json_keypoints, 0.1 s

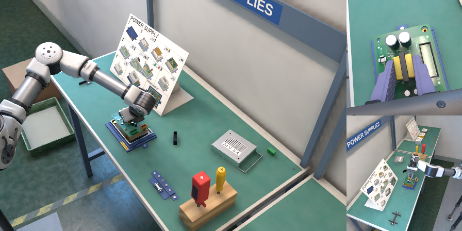R 724 112 81, -6 62 -78, 99 11 1, 25. Base. Camera 374 -879 1094, 35 62 -70, 87 -49 0
{"arm": {"points": [731.2, 36.7, 174.8, 701.1, 109.2, 81.2, 746.3, 114.1, 81.5]}, "base": [0.0, 0.0, 0.000]}

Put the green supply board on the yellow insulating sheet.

{"arm": {"points": [731.2, 36.6, 169.7, 713.7, 110.5, 76.3, 733.6, 112.7, 76.4]}}
